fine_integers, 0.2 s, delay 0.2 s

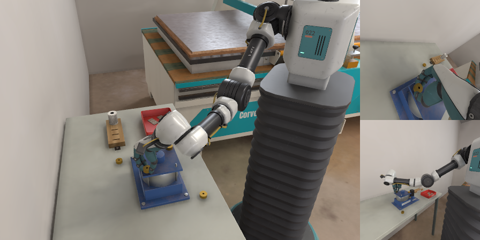R 579 -348 141, 0 0 -100, -17 -98 -1, 16, tips 14 31 123, 25 62 125, 5 62 124, -10 42 56, -22 41 51. Base. Camera 1114 103 754, -72 -44 -53, -52 86 -1
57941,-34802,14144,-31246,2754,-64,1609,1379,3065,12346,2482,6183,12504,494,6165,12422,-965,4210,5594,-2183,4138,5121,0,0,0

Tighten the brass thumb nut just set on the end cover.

57957,-34717,14257,-31392,381,-1,2443,1418,2559,12372,2504,6714,12524,479,6677,12447,-964,4216,5595,-2120,4058,5187,1,-2,-1
